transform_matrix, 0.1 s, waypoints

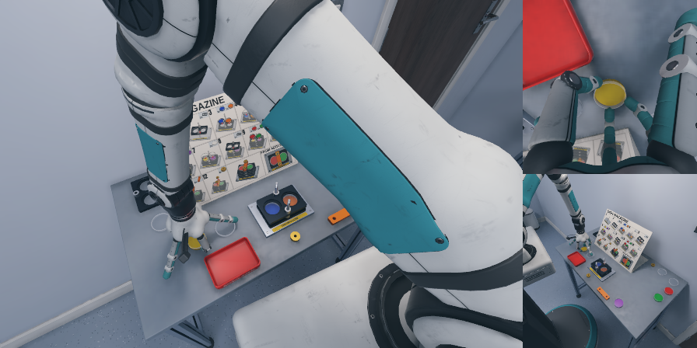R 443 254 20, 0 0 -100, 94 35 0, 49, tips 0 -32 147, 111 -36 130, 20 27 147, -20 26 147, -112 -37 130. Base. Camera 96 205 687, 57 -25 -78, -40 -92 0
matrix: -0.354 0.935 -0.002 0.443 0.935 0.354 -0.001 0.254 0.000 -0.002 -1.000 0.020; gripper: 0.049; thumb: 0.000 -0.032 0.147; index: 0.111 -0.036 0.130; middle: 0.020 0.027 0.147; ring: -0.020 0.026 0.147; little: -0.112 -0.037 0.130
base: 0.000 0.000 0.000

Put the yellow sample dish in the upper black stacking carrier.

matrix: -0.341 0.940 0.000 0.443 0.940 0.341 -0.001 0.254 -0.001 0.000 -1.000 0.020; gripper: 0.033; thumb: 0.000 -0.026 0.145; index: 0.113 -0.037 0.129; middle: 0.014 0.022 0.145; ring: -0.014 0.021 0.145; little: -0.114 -0.037 0.128
base: 0.000 0.001 0.000
